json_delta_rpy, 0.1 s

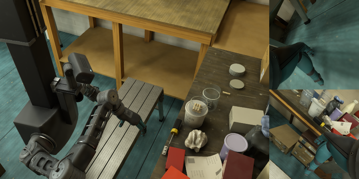R 438 -8 845, 0 0 -100, 100 0 0, 96, tips 15 -12 123, 21 106 124, 4 106 125, -13 107 122. L 168 640 28, -22 7 -97, -83 -54 15, 96, tips 15 12 123, 21 -104 125, 4 -106 125, -12 -107 121. Base. Camera 640 -724 1832, -18 69 -70, 97 25 0

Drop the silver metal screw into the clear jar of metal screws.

{"left": {"position": {"x": -2.4, "y": -1.1, "z": -0.9}}}
